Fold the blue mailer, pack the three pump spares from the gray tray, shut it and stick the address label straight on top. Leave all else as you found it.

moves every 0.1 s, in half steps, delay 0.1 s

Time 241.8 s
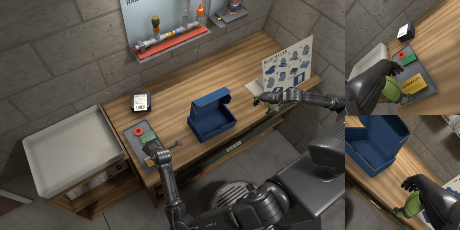C558 R625765426503600495433506574062t515508624i521585625m504585625r487586622l473588609e716729406 L479774365501600500557500418071t515496624i521410626m504410625r487410622l473409609e514747274

hold
hold
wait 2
L504498500
hold
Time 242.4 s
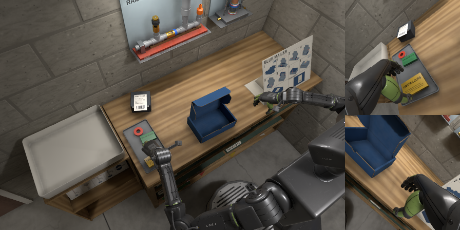C558 R625765426503600495433506574062t515508624i521585625m504585625r487586622l473588609e716729406 L479774365500600500557500418071t515496624i521410626m504410625r487410622l473409609e513746274

hold
hold
L500510500
L503526499
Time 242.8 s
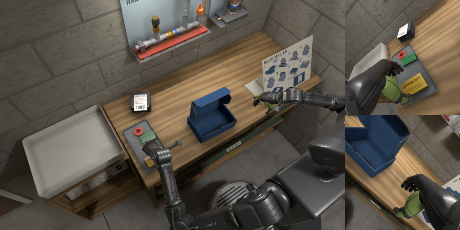C558 R625765426503600495433506574062t515508624i521585625m504585625r487586622l473588609e716729406 L480774365500600500557500418071t515496624i521410626m504410625r487410622l473409609e513746274

L503548499
L503564499
L503562499
L501552498t500498500i500503500m500503500r500502500l500501500
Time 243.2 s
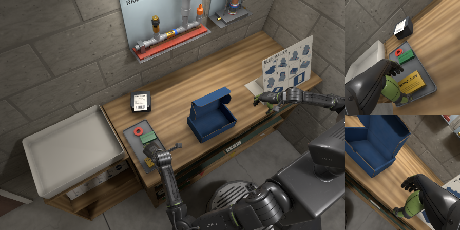C558 R625765426503600495433506574062t515508624i521585625m504585625r487586622l473588609e716729406 L480784365500600500557500418071t515496624i521410626m504410625r487410622l473409609e516750274

L501534498t500495500i500501500m500501500
L501520498t500498500i500502500m500502500
L503506499t500495500m500501500
Lt500489500i500504500m500503500
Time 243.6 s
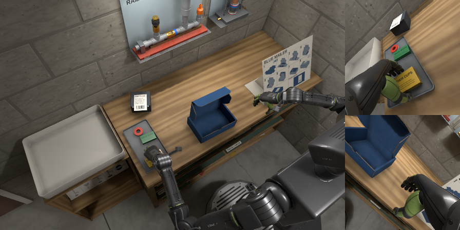C558 R625765426503600495433506574062t515508624i521585625m504585625r487586622l473588609e716729406 L480792365500600500557500418067t515494624i521412626m504412625r487412622l474413610e518752273

Li500504500r500505500l499501499
Lt501485500i500506500m500504500l499501499
Lt501487498i500508499m500506499l499500499
Lt500506500i500501500m500502500
